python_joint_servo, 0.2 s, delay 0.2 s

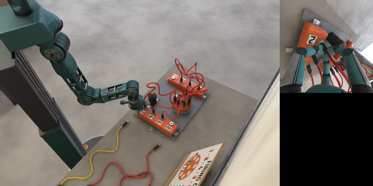R joints 25 1 107 -4 -111 -54, 423 -92 109, 52 26 -81, 72 38 58, 13, tips 0 -21 152, 10 6 149, -10 6 149. Torso joints 814. Base. Camera 149 -841 1180, 20 61 -77, 91 -40 -8
arm.servo_j([0.432, 0.022, 1.872, -0.070, -1.933, -0.935])
arm.gripper.move(0.013)
arm.move_thumb(0.000, -0.021, 0.152)
arm.move_index(0.010, 0.006, 0.149)
arm.move_middle(-0.010, 0.006, 0.149)
torso.move(0.814)
base.move(0.000, 0.000, 0.000)

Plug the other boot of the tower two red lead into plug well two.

arm.servo_j([0.419, 0.026, 1.794, -0.069, -1.866, -0.918])
arm.gripper.move(0.000)
arm.move_thumb(0.000, -0.021, 0.153)
arm.move_index(-0.007, -0.004, 0.138)
arm.move_middle(0.007, -0.004, 0.138)
